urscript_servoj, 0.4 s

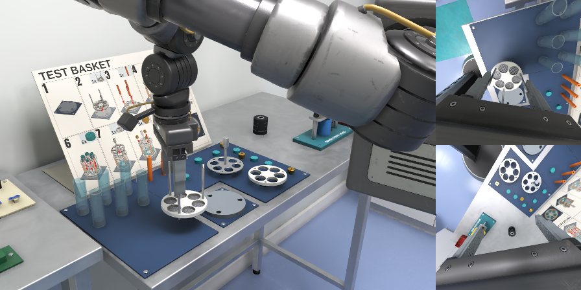R joints 134 29 -115 118 -71 32 -136, 449 -210 265, -1 0 -100, 74 67 0, 110. L joints 114 23 -122 120 -60 8 57, 455 177 95, 1 0 -100, 81 -58 1, 73. Torso joints 775. Base. Camera -13 726 492, 51 -76 -42, -83 -56 1
servoj([2.3305, 0.5115, -2.0005, 2.0631, -1.2358, 0.5657, -2.3711]) # right
rq_move(0) # right
servoj([1.9860, 0.3974, -2.1323, 2.0869, -1.0454, 0.1437, 1.0002]) # left
rq_move(86) # left
set_torso([0.775])
set_base([0.000, 0.000, 0.0000])

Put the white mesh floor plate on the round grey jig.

servoj([2.3309, 0.5100, -1.9992, 2.0641, -1.2355, 0.5659, -2.3682]) # right
servoj([1.9261, 0.1836, -2.0688, 2.0530, -1.0319, 0.1182, 1.1390]) # left
rq_move(104) # left
set_base([0.000, 0.000, -0.0001])
